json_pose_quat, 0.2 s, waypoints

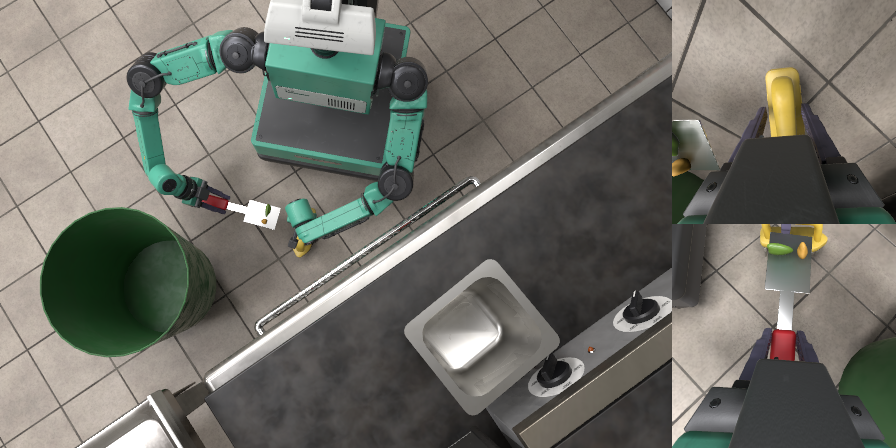R 384 -265 108, 5 57 -82, 100 -8 0, 35. L 392 -15 56, 0 0 -100, 2 100 0, 50. Camera 610 134 1817, -13 -3 -99, -19 98 0
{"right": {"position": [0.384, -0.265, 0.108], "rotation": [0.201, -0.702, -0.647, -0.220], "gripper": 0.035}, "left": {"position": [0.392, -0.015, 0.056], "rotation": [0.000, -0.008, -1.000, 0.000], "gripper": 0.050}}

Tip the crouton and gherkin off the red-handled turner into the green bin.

{"right": {"position": [0.385, -0.266, 0.122], "gripper": 0.025}, "left": {"position": [0.392, -0.015, 0.070], "rotation": [0.000, -0.007, -1.000, 0.001]}}
